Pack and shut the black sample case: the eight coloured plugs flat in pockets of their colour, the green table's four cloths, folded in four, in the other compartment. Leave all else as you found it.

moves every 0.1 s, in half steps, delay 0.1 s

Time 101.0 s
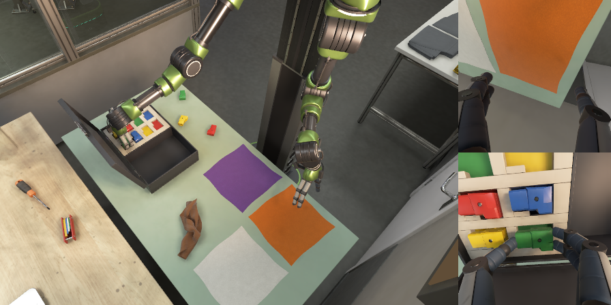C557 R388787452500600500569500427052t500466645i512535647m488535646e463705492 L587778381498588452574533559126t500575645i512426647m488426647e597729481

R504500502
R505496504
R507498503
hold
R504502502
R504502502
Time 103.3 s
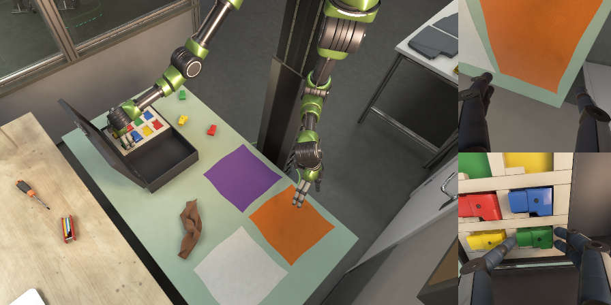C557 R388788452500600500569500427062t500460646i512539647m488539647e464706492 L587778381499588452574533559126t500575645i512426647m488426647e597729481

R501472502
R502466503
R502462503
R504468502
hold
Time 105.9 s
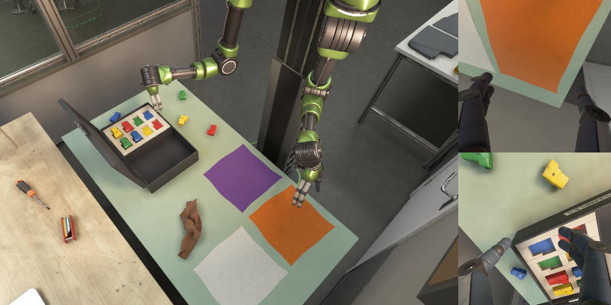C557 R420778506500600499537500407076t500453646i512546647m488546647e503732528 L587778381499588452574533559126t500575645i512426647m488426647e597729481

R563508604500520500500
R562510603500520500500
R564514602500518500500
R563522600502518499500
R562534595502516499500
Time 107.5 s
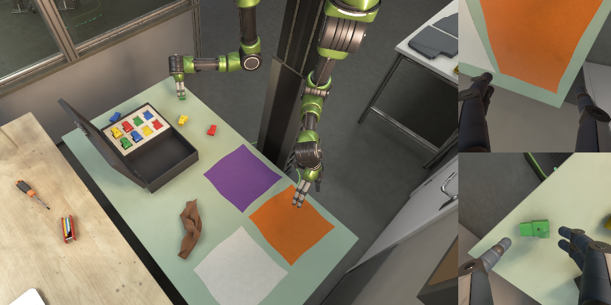C557 R444796545500600500514500401076t500453646i512546647m488546647e531732536 L587778381499588452574533559126t500575645i512426647m488426647e597729480

R504532500
R504540500
R505540501502498499500
R504534502
hold
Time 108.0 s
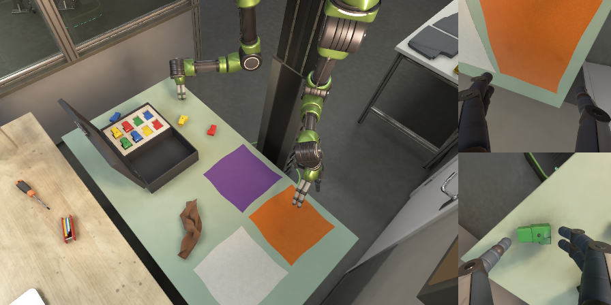C557 R444802545500600500515500401076t500453646i512546647m488546647e531732536 L587778381498588452574533559126t500575645i512426647m488426647e597729480

R503510501
hold
hold
Rt500504500i500496500m500496500
Rt500505500i500495500m500495500
Rt500505500m500495500
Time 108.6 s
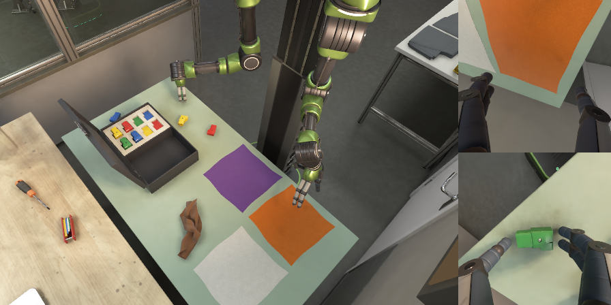C557 R445804545501600500515500401075t500454646i512545647m488545647e531732536 L587778381498588452574533559126t500575645i512426647m488426647e597729480

Rt500505500i500495500m500495500
Rt500505500i500495500m500495500
Rt500505500i500495500m500495500
Rt500505500i500495500m500495500
Rt500505500i500495500m500495500
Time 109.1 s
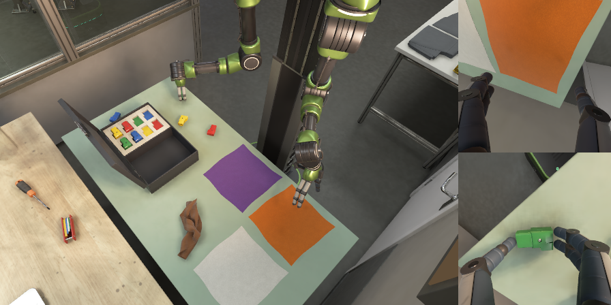C557 R445804545501600500515500401059t500462646i512538647m488538647e531732536 L587778381498588452574533559126t500575645i512426647m488426647e597729480

Rt500505500i500495500m500495500
Rt500502500i500498500m500499500
Rt500506499i500496499m500496499
Rt500511498i500492499m500493499
Rt500512497i500491498m500491498
Rt500512497i500490498m500490498
hold
Rt500511498
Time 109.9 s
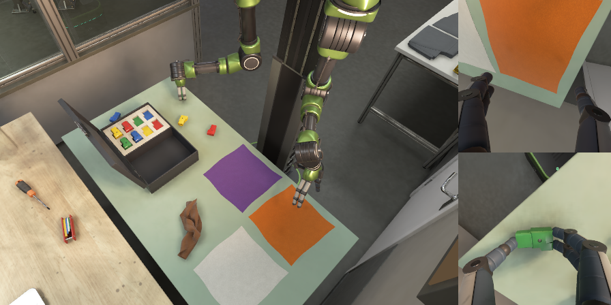C557 R445804545501600500515500401052t500465645i512535647m488535646e531732536 L587778381498588452574533559126t500575645i512426647m488426647e597729480

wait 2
R500482500
R499460498498498501500
R493432492498490501500
R487416482498482501500
R473412463500476500500
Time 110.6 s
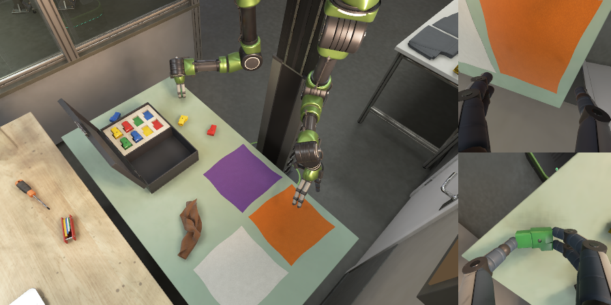C557 R443796544500600500519500402052t500465645i512535647m488535646e532732536 L587778381499588452574533559126t500575645i512426647m488426647e597729480

R458420446500474500500
R444432431500472500500
R437444423500470500500
R436454417500470500500
R435462415500468500500
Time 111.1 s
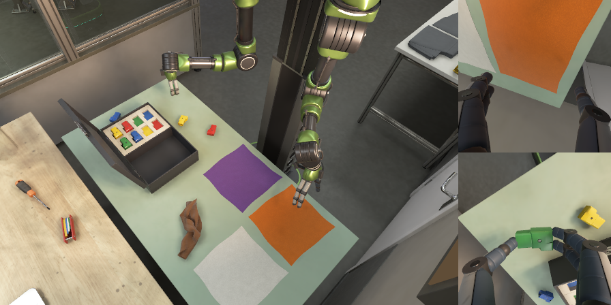C557 R434783533500600500536500407052t500465645i512535647m488535646e525733537 L587778381499588452574533559126t500575645i512426647m488426647e597729480

R432468415498468501500
R431472413497470499500
R430476411498472501500
R430478411500474500500
R430482411500476500500
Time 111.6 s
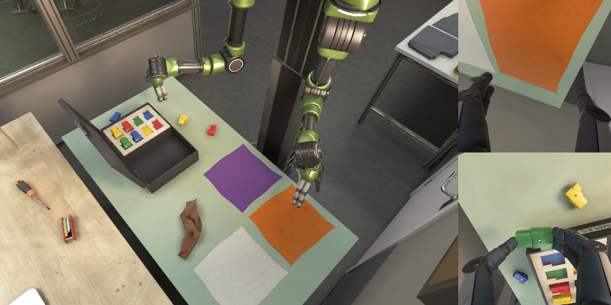C557 R420777515500600500555500417052t500465645i512535647m488535646e510733533 L587778381499588452574533559126t500575645i512426647m488426647e597729480

R430486411498478501500
R430490411498480501500
R430496411498482501500
R429504414
R431514418
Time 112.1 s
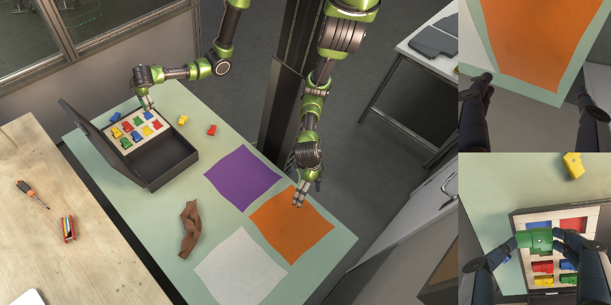C557 R405776497500600500567500426052t500465645i512535647m488535646e495731524 L587778381499588452574533559126t500575645i512426647m488426647e597729481

R447526436500496500500
R467534457
R485528479
R495514491498500501500
hold
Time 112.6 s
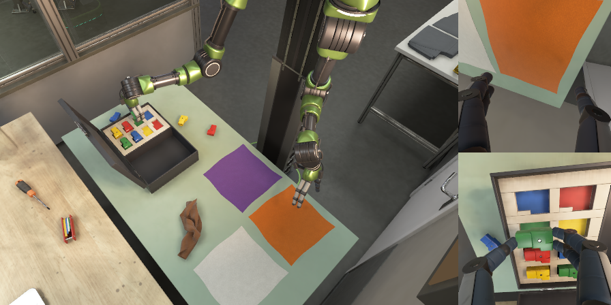C557 R396781486501600500569500427052t500465645i512535647m488535646e483726516 L587778381499588452574533559126t500575645i512426647m488426647e597729481

hold
hold
hold
R504514502
R505526501
R508532502
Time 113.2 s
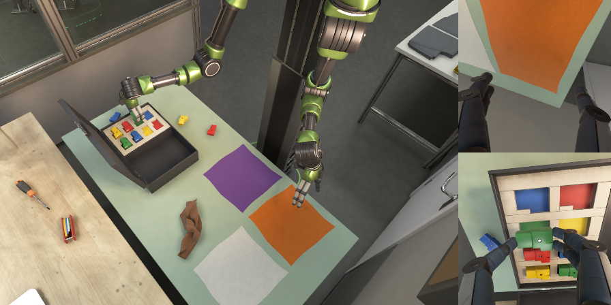C557 R396782486500600500568500427052t500465645i512535647m488535646e483726516 L587778381499588452574533559126t500575645i512426647m488426647e597729481

R505526501501500502500
R503520501
R501516502
hold
hold
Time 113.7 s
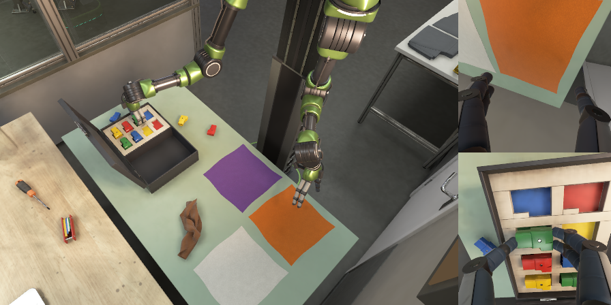C557 R397787486500600500568500427052t500465645i512535647m488535646e484726516 L587778381499588452574533559126t500575645i512426647m488426647e597729481

R503500501
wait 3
Rt500506499i500495499m500495499
Rt500501500i500499500m500499500
Rt500498500i500501500m500501500
Rt500497500i500503500m500503500
Rt500497500i500504500m500504500
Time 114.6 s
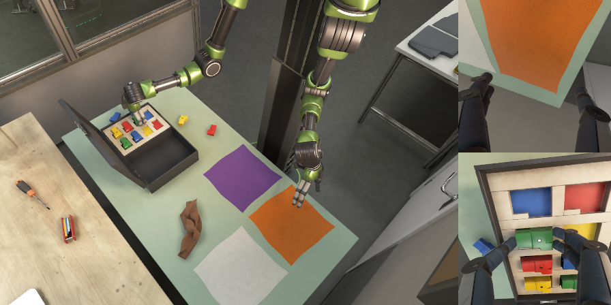C557 R397788486500600500568500427056t500463645i512536647m488536646e484726516 L587778381499588452574533559126t500575645i512426647m488426647e597729481

Rt500497500
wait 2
R501496502t500499500
R501490502
R501480502
R503472501
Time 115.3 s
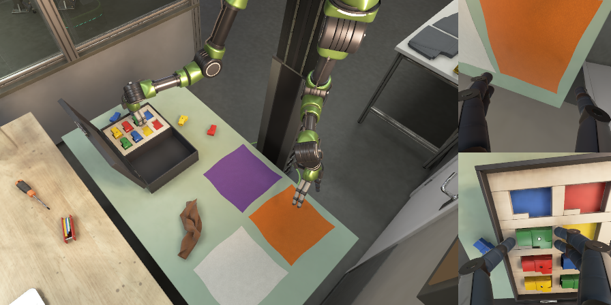C557 R397788486500600500568500427062t500460645i512539647m488539646e484726516 L587778381499588452574533559126t500575645i512426647m488426647e597729481

R503466501
R503464501
R502468499
hold
hold
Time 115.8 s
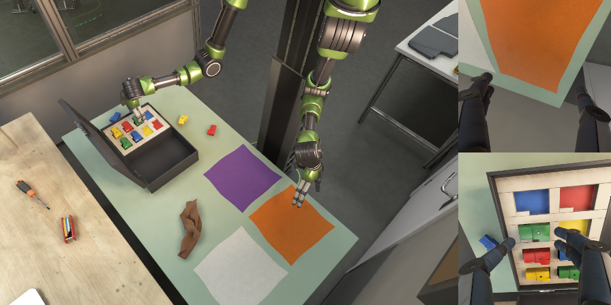C557 R397781486500600500568500427062t500460645i512539647m488539646e484726516 L587778381499588452574533559126t500575645i512426647m488426647e597729481

R501496502
hold
hold
hold
R487494510500496500500t500504500i500496500m500496500
R471490518499490498500t500505500i500495500m500495500
